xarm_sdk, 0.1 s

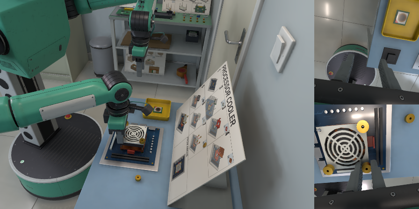R 627 -243 79, 0 -1 -100, 35 -94 1, 17. L 552 72 139, 0 -1 -100, 25 -97 1, 48. Camera 909 -684 675, -26 71 -66, 93 37 4
right.set_servo_cartesian([627.2, -243.0, 79.1, 179.5, 0.0, 20.4])
right.set_gripper_position(128)
left.set_servo_cartesian([552.4, 72.1, 138.9, 179.4, 0.3, 14.8])
left.set_gripper_position(374)

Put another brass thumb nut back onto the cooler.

right.set_servo_cartesian([627.1, -242.7, 78.9, 179.5, -0.5, -7.1])
right.set_gripper_position(75)
left.set_servo_cartesian([552.3, 72.2, 139.0, 179.4, 0.3, 14.8])
